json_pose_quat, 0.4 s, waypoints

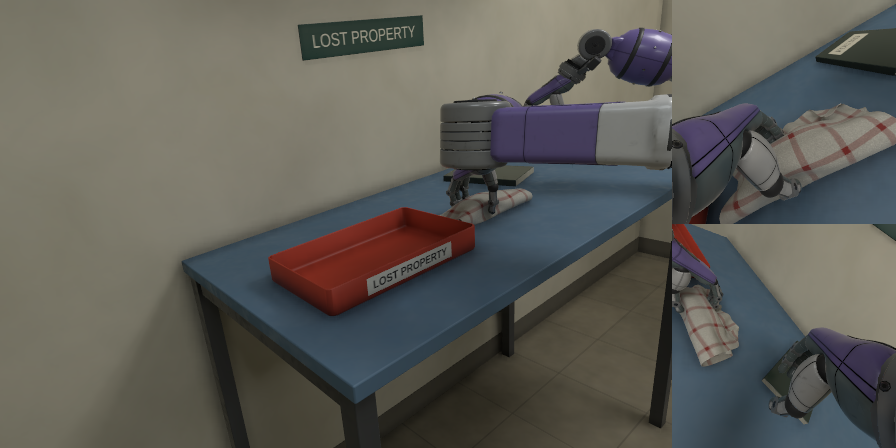R 614 -249 141, 0 0 -100, 86 51 0, 38, tips 15 20 124, 21 73 125, 4 73 125, -12 73 122. L 602 18 26, 1 -14 -99, -100 -2 -1, 52, tips 15 -13 124, 21 -79 125, 4 -80 125, -13 -82 122. Base. Camera -60 854 381, 78 -52 -33, -59 -80 -12
{"right": {"position": [0.614, -0.249, 0.141], "rotation": [0.001, -0.497, -0.868, 0.000], "gripper": 0.038, "thumb": [0.015, 0.020, 0.124], "index": [0.021, 0.073, 0.125], "middle": [0.004, 0.073, 0.125], "ring": [-0.012, 0.073, 0.122]}, "left": {"position": [0.602, 0.018, 0.026], "rotation": [0.047, 0.711, -0.699, 0.052], "gripper": 0.052, "thumb": [0.015, -0.013, 0.124], "index": [0.021, -0.079, 0.125], "middle": [0.004, -0.080, 0.125], "ring": [-0.013, -0.082, 0.122]}, "base": [0.000, 0.000, 0.000]}

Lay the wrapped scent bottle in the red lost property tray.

{"right": {"position": [0.615, -0.249, 0.141], "thumb": [0.015, 0.021, 0.124]}, "left": {"gripper": 0.033, "thumb": [0.015, -0.018, 0.124], "index": [0.021, -0.073, 0.125], "middle": [0.004, -0.072, 0.125], "ring": [-0.013, -0.073, 0.122]}}
